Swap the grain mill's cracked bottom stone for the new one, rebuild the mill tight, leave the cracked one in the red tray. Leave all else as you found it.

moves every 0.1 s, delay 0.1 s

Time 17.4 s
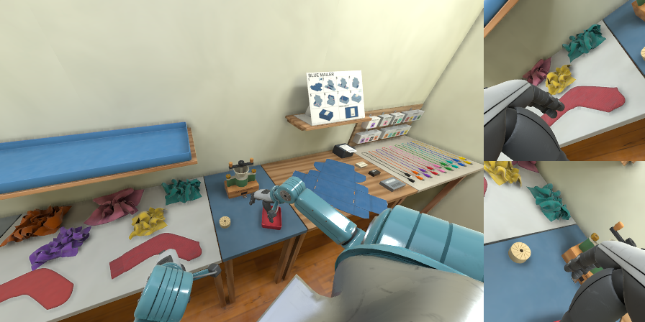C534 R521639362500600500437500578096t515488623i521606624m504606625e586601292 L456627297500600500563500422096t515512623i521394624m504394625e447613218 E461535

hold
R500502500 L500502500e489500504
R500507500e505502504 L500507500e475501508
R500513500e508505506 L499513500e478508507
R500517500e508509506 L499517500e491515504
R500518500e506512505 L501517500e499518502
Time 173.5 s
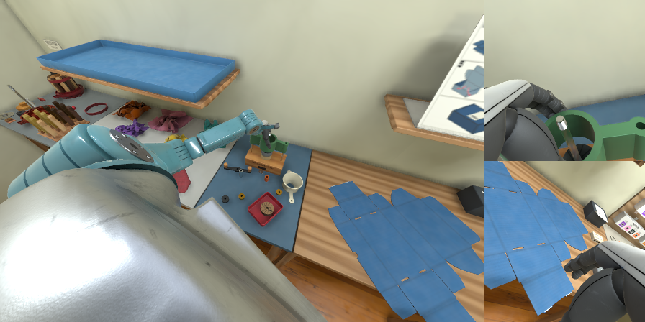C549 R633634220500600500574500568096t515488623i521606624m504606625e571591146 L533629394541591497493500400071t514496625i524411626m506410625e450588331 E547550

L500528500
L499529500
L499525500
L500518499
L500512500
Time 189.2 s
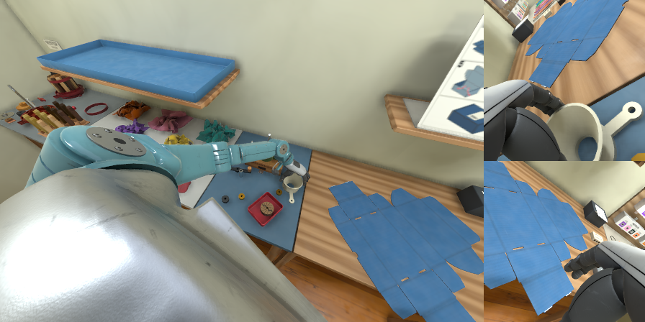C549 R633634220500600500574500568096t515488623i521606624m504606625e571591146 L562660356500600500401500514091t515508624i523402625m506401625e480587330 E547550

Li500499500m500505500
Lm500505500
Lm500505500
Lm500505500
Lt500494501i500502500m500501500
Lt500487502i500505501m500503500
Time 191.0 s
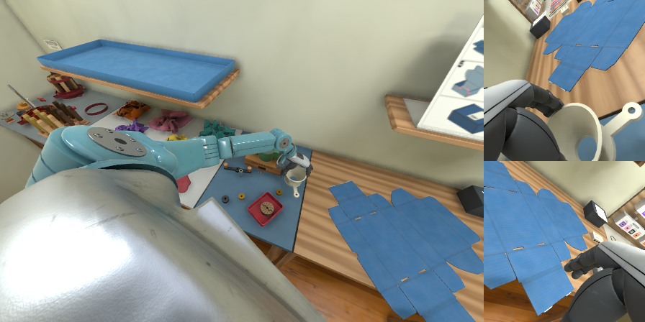C549 R633634220500600500574500568096t515488623i521606624m504606625e571591146 L561641357500600501400500497083t515504625i524404626m506407625e469583336 E547550

L495454506500480500500
L494455508500480500500
L492456511499481500500
L490458513499481500500
L488460516500481500500
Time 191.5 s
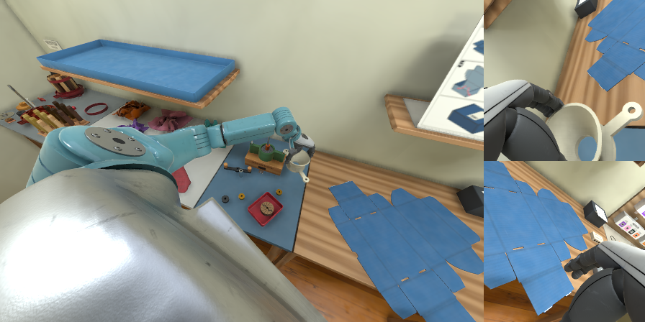C549 R633634220500600500574500568096t515488623i521606624m504606625e571591146 L558618361500600500407500462083t515504625i524404626m506407625e464578340 E547550

L485462519500481500500
L483465523500481500500
L481469526500481500500
L478473529500481500500
L476478531500481500500
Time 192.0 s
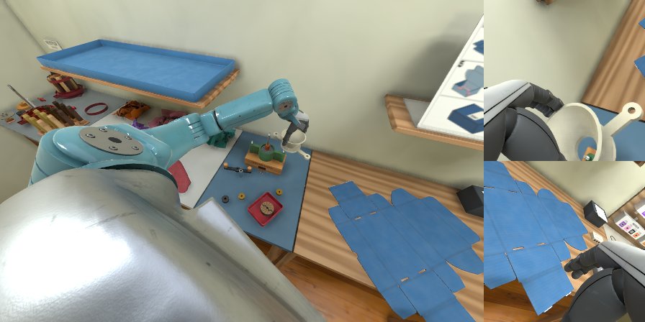C549 R633634220500600500574500568096t515488623i521606624m504606625e571591146 L549600373500600500426500433083t515504625i524404626m506407625e462572344 E547550

L474484534500481500500
L474492534500481500500
L475502533500482501500
L478515529500483501500
L485527520500487500500
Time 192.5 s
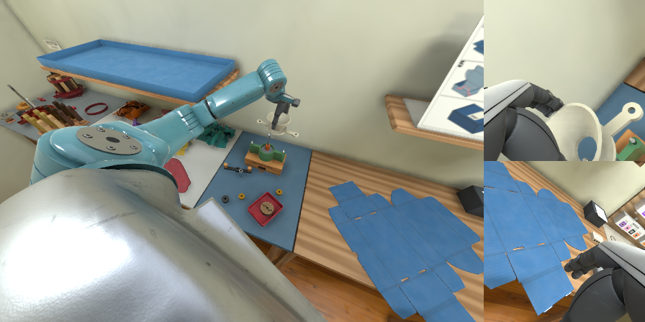C549 R633634220500600500574500568096t515488623i521606624m504606625e571591146 L536596390500600500453500412083t515504625i524404626m506407625e458570345 E547550

L493537509
L498542502
L500543500501500500500e497512492
L501538500e499510493
L500531499e500509495
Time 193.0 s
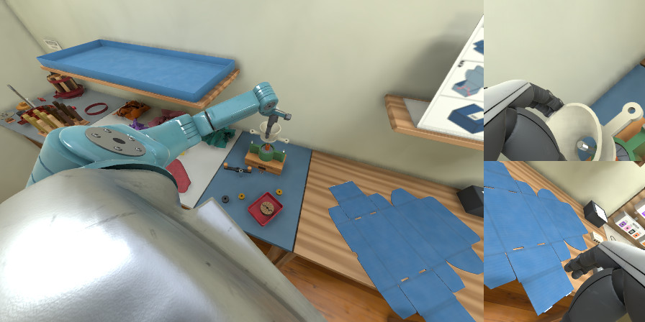C549 R633634220500600500574500568096t515488623i521606624m504606625e571591146 L533616394500600500461500408083t515504625i524404626m506407625e457577342 E547550

L500520499
L500508500
hold
hold
hold
